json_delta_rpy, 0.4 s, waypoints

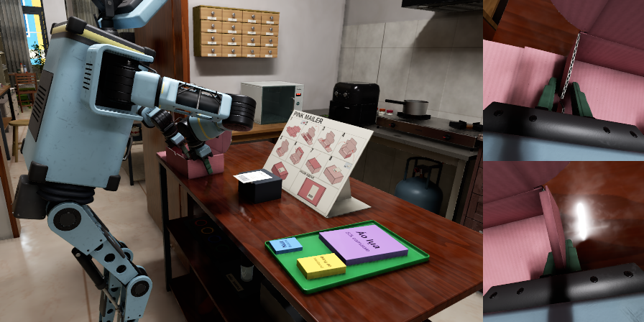R 408 -77 23, 38 -2 -92, -6 -100 0, 9. L 429 161 27, 54 -3 -84, -5 -100 0, 26. Base. Camera -235 -1184 481, 56 77 -31, 81 -58 2

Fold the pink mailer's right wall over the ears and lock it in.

{"right": {"position": {"x": 5.2, "y": -14.3, "z": 0.6}, "rotation": {"roll": 0.8, "pitch": -0.5, "yaw": 0.3}, "grip": 0.00}, "left": {"position": {"x": -12.1, "y": 14.0, "z": 67.3}, "rotation": {"roll": -1.6, "pitch": 3.6, "yaw": -0.7}, "grip": 0.21}}
